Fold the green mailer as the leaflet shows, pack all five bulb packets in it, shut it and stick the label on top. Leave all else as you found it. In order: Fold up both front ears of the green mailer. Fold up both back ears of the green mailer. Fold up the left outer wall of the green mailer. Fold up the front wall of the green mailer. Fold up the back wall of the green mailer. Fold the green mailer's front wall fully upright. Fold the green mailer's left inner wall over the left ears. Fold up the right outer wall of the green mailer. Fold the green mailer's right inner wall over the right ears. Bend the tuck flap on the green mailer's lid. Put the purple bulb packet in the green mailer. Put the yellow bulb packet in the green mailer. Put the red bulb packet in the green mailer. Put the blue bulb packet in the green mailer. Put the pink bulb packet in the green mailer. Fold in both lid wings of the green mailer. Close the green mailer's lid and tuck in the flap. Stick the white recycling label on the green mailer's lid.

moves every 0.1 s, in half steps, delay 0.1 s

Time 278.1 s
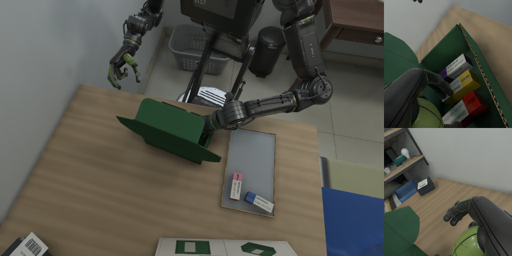C563 R442657375534547418407501462057t515511624i523582626m506583625r490541566l478539560e454671491 L503682335486598485597510478048t515484624i523422625m507419626r490459562l479460556e603642356

L535432497500486500500m500501499r500500502l500500502
L554458486500478500500r500500502
L571480479502470501500
L580494475502466501500r500500502l500500501
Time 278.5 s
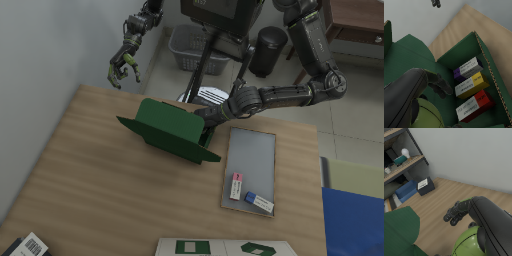C563 R442656375534547418408501462057t515511624i523582626m506583625r490541566l478539560e454671491 L514672332489598483599510493051t514486624i523420625m507420625r490459565l478460558e614636358

L580498473500464500500
L578498469500464500500
L573498465501466498500l501501501
L570500459501466498500
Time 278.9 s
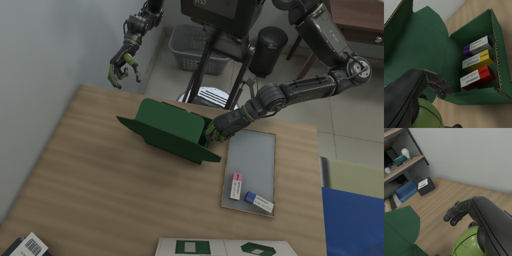C563 R442656375534547418408501462057t515511624i523582626m506583625r490541566l478539560e454671491 L529672326493598481598511517051t515486624i523420625m507420625r490459566l478460559e625630363

L562504452500464500500
L554506444500464500500t500501501i500499500m500499501
L548508435498464499500
L541508427498464499500t501501500m500499500
